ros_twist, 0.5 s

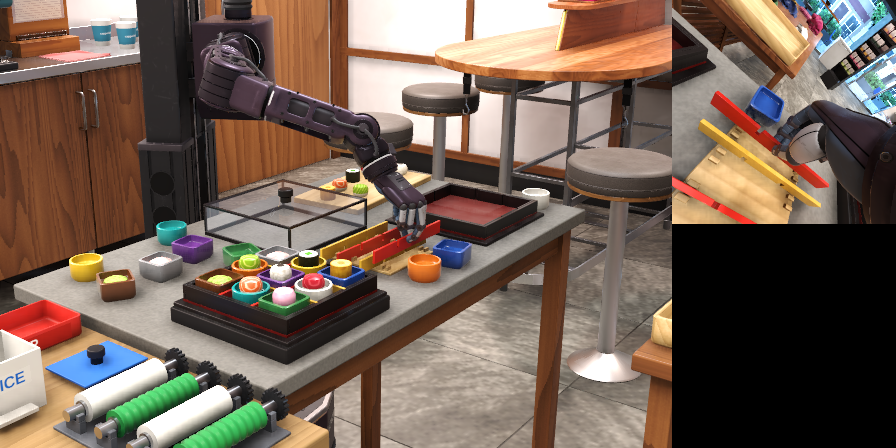R 491 -510 52, 0 0 -100, 87 -49 0, 0, tips 13 33 104, 19 46 105, 7 46 105, -8 33 52, -17 33 46. Base. Camera 628 -2088 607, -16 93 -32, 99 17 -1

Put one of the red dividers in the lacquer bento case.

twist: {linear: {x: 0.108, y: 0.212, z: 0.034}, angular: {x: 0.02, y: 0.06, z: 0.00}}
gripper: {position: 0.000}
thumb: {thumb_x: 0.000, thumb_y: 0.000, thumb_z: 0.000}
index: {index_x: 0.000, index_y: 0.000, index_z: 0.000}
middle: {middle_x: 0.000, middle_y: 0.000, middle_z: 0.000}
ring: {ring_x: 0.000, ring_y: 0.000, ring_z: -0.005}
little: {little_x: 0.000, little_y: 0.000, little_z: -0.004}
cmd_vel: {linear: {x: 0.000, y: 0.000}, angular: {z: 0.000}}
